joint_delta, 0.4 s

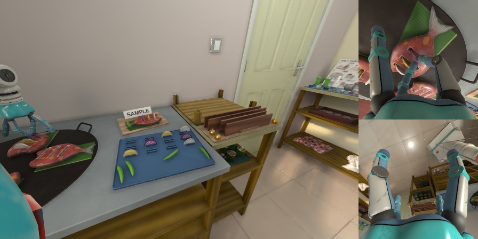R joints 88 102 -56 123 122 -104 -42, 301 -379 424, 0 0 -100, 0 100 0, 126, tips 0 -73 123, 72 0 123, 0 72 123, -72 0 123. L joints -35 72 20 63 -94 72 6, 106 789 53, 0 0 -100, 64 77 0, 7, tips 0 10 123, 81 0 120, 0 -10 123, -76 0 121. Torso joints 531. Base. Head 40 27. Camera 146 59 334, 68 57 -45, 64 -77 0

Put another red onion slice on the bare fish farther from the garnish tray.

R501499501498501498500500i500500500 L441522535689481511686512t500506500i511500492m500494500r483500490 T499 B500500500
